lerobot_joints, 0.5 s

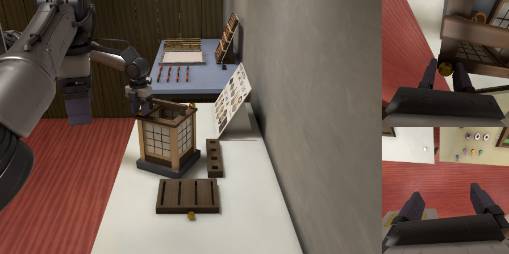R joints 109 57 -74 134 121 -105 77, 319 -227 590, 0 0 -100, 9 -100 0, 94. L joints 56 78 -74 107 79 -76 -96, 418 460 268, -2 -1 -100, 80 -59 0, 35. Torso joints 475. Base. Camera 435 -863 854, 12 88 -45, 99 -15 -2
{"right_j1.pos": 109.0, "right_j2.pos": 57.0, "right_j3.pos": -74.1, "right_j4.pos": 134.3, "right_j5.pos": 120.6, "right_j6.pos": -104.6, "right_j7.pos": 77.4, "right_grip.pos": 100, "left_j1.pos": 56.0, "left_j2.pos": 77.8, "left_j3.pos": -74.4, "left_j4.pos": 107.4, "left_j5.pos": 79.0, "left_j6.pos": -75.6, "left_j7.pos": -96.5, "left_grip.pos": 38, "t1.pos": 475.3, "forward.pos": 0.0, "left.pos": 0.0, "turn_left.pos": 0.0}

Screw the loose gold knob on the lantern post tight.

{"right_j1.pos": 109.0, "right_j2.pos": 57.0, "right_j3.pos": -74.1, "right_j4.pos": 134.3, "right_j5.pos": 120.6, "right_j6.pos": -104.6, "right_j7.pos": 77.4, "right_grip.pos": 100, "left_j1.pos": 56.8, "left_j2.pos": 78.3, "left_j3.pos": -75.5, "left_j4.pos": 108.0, "left_j5.pos": 78.5, "left_j6.pos": -74.0, "left_j7.pos": -29.8, "left_grip.pos": 38, "t1.pos": 475.3, "forward.pos": 0.0, "left.pos": 0.0, "turn_left.pos": 0.0}
